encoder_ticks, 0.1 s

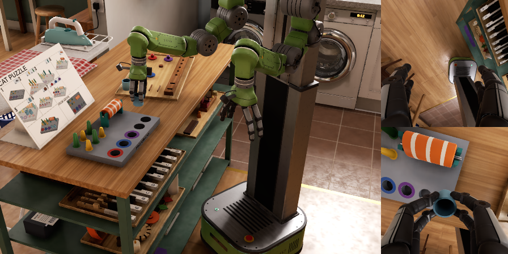R joints 3 -11 56 66 128 136 -104, 512 -224 124, 8 -1 -100, -65 -76 -4, 19, tips 19 -17 146, 18 19 146, -18 20 146, -18 -19 146. L joints 18 -33 95 57 74 -164 146, 424 310 226, 0 0 -100, 0 -100 0, 126, tips 18 74 147, 18 -74 147, -18 -74 147, -18 74 147. Torso joints 829. Base. Camera 1307 1260 1016, -49 -69 -53, -82 58 1
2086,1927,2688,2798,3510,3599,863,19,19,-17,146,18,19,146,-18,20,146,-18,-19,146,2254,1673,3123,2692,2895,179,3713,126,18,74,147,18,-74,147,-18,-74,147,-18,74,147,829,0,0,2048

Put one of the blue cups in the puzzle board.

2048,1938,2656,2774,3519,3587,876,4,17,8,134,20,-17,126,-16,-16,128,-16,16,127,2254,1673,3124,2692,2895,179,3713,126,18,74,147,18,-74,147,-18,-74,147,-18,74,147,829,0,0,2048
